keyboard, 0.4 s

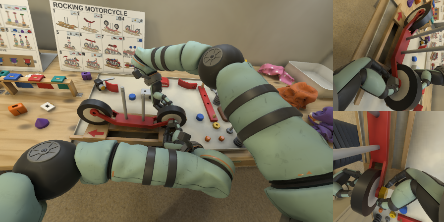R 60 359 334, 74 10 -67, -13 99 0, 18, tips 14 17 105, 14 59 105, 6 38 53. L 64 358 270, 1 5 100, 57 -82 4, 9, tips 13 -24 104, 13 -53 106, 5 -38 52. Base. Head -25 31. Camera 452, 9 73 68, 99 -13 0

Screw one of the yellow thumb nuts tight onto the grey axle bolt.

R> d1 r2 s1 k2 j35 z6 thumb 0 -1 1 index -1 1 1 middle 0 -1 8 L> f1 i2 l30 x9 thumb 1 1 1
